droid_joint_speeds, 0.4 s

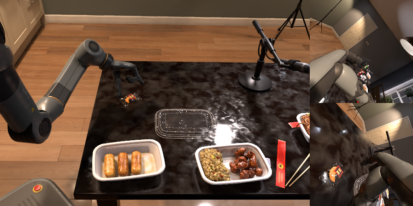R joints 3 6 -31 97 -41 -79 31, 533 -186 91, 3 -51 -86, 99 -9 9, 71, tips 17 -13 122, 29 105 124, 6 44 75, -13 40 67. L joints 43 48 -4 92 -76 54 -121, 596 107 624, -7 -100 -1, -99 7 10, 96, tips 17 13 122, 29 -106 124, 6 -107 125, -18 -107 121. Torso joints 707. Camera -63 -870 763, 56 53 -64, 70 -72 2

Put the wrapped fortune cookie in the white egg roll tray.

[0.27, -0.03, -0.09, -0.28, 0.24, -0.28, 0.51, 0.26, 0.000, 0.000, 0.000, 0.000, 0.000, 0.000, 0.000, 0.000, 0.000, 0.000, 0.000, 0.000, 0.00, 0.00, 0.00, 0.00, 0.00, 0.00, 0.00, 0.00, 0.000, 0.000, 0.000, 0.000, 0.000, 0.000, 0.000, 0.000, 0.000, 0.000, 0.000, 0.000, -0.002]
